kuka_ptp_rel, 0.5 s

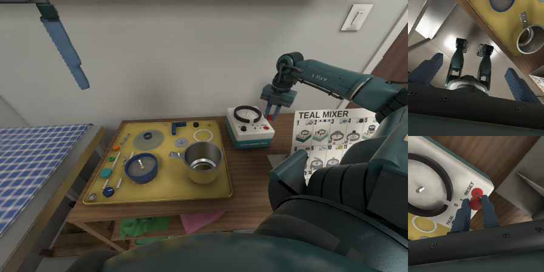R joints 124 92 -121 89 -91 93 -109, 363 -572 943, 1 -1 -100, -96 -28 -1, 20. L joints 142 18 -100 89 139 -98 70, 351 33 1225, 0 0 -100, 0 -100 0, 110. Torso joints 365. Base. Head -35 42. Camera 98 -48 1299, 61 -43 -67, -57 -82 0

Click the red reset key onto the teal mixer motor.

R: PTP_REL {A1 -1.75, A2 0.75, A3 -0.83, A4 1.05, A5 -0.32, A6 -2.58, A7 0.44}
R: GRIP(10.8)
